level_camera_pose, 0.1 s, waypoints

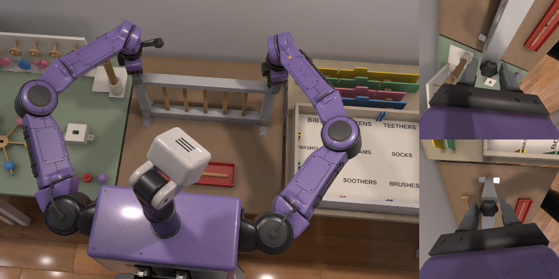R 198 1354 775, 0 100 0, 15 1 -99, 48. L -244 1353 813, 0 100 0, 15 0 -99, 48. Base. Camera 1648, -1 92 39, 100 1 0
R550838444500600500515501401048 L439838453500600500515500401048 B500500500

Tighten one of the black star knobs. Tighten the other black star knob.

R550838444499600500571501430048 L439838453500600500571500430048
